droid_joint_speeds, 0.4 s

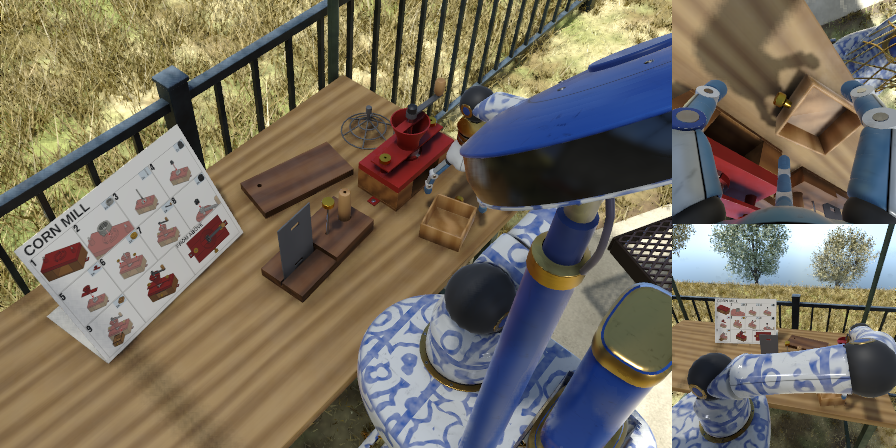R joints -80 -70 -110 100 -72 68 -113, 331 -398 82, -1 0 -100, -27 96 0, 136, tips 0 -76 147, 66 38 146, -65 38 146. Torso joints 581. Base. Camera -157 588 1233, 42 -47 -77, -74 -67 0

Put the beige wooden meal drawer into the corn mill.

[-0.10, -0.06, -0.25, -0.03, -0.06, -0.23, 0.02, 0.04, 0.000, 0.000, 0.000, 0.000, 0.000, 0.000, 0.000, 0.000, 0.000, 0.000, 0.000, 0.000, 0.000]
